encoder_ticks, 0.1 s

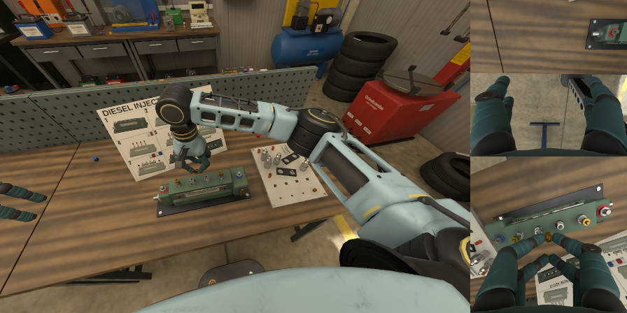R joints 81 8 -77 87 80 -102 3, 436 41 181, -1 -1 -100, 27 96 -1, 8, tips 18 -12 130, 19 12 130, -19 7 128, -19 -6 128. L joints 119 96 -89 124 -75 116 -59, 316 399 306, 0 0 -100, 0 -100 0, 112, tips 19 66 131, 19 -66 131, -19 -66 131, -19 66 131. Torso joints 780. Base. Head -13 52. Camera 127 -14 593, 60 -14 -78, -22 -98 0
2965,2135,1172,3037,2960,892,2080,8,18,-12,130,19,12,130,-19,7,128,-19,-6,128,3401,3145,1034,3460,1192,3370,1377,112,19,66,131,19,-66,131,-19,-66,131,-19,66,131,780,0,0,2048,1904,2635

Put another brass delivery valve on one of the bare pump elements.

2962,2085,1162,2977,2942,912,2069,0,18,-3,127,19,0,125,-19,1,125,-19,1,125,3401,3144,1034,3460,1194,3370,1379,112,19,66,131,19,-66,131,-19,-66,131,-19,66,131,780,0,0,2048,1904,2635
